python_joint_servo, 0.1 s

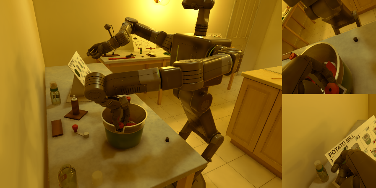R joints 120 57 -118 123 -137 86 -17, 527 -296 332, 74 20 -64, 25 -97 0, 27, tips 16 17 106, 16 76 107, 6 44 74, -10 40 66, -22 39 60. L joints 91 19 -103 43 -50 104 54, 516 173 170, 0 -1 -100, 87 49 0, 20, tips 17 -30 124, 24 -64 125, 6 -66 125, -10 -41 62, -21 -40 56. Torso joints 378. Base. Camera 722 720 584, -43 -80 -43, -89 45 5
right.servo_j([2.090, 0.992, -2.052, 2.149, -2.395, 1.496, -0.302])
right.gripper.move(0.027)
right.move_thumb(0.016, 0.017, 0.106)
right.move_index(0.016, 0.076, 0.107)
right.move_middle(0.006, 0.044, 0.074)
right.move_ring(-0.010, 0.040, 0.066)
right.move_little(-0.022, 0.039, 0.060)
left.servo_j([1.583, 0.334, -1.802, 0.749, -0.879, 1.810, 0.939])
left.gripper.move(0.020)
left.move_thumb(0.017, -0.030, 0.124)
left.move_index(0.024, -0.064, 0.125)
left.move_middle(0.006, -0.066, 0.125)
left.move_ring(-0.010, -0.041, 0.062)
left.move_little(-0.021, -0.040, 0.056)
torso.move(0.378)
base.move(0.000, 0.000, 0.000)

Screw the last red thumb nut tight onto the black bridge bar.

right.servo_j([2.091, 0.994, -2.052, 2.152, -2.395, 1.496, -0.302])
right.gripper.move(0.028)
right.move_index(0.017, 0.077, 0.107)
right.move_little(-0.021, 0.039, 0.060)
left.servo_j([1.591, 0.177, -1.872, 0.634, -1.059, 2.003, 0.437])
left.gripper.move(0.005)
left.move_thumb(0.017, -0.049, 0.118)
left.move_index(0.023, -0.054, 0.122)
left.move_middle(0.006, -0.056, 0.122)
left.move_ring(-0.010, -0.041, 0.061)
left.move_little(-0.021, -0.040, 0.054)
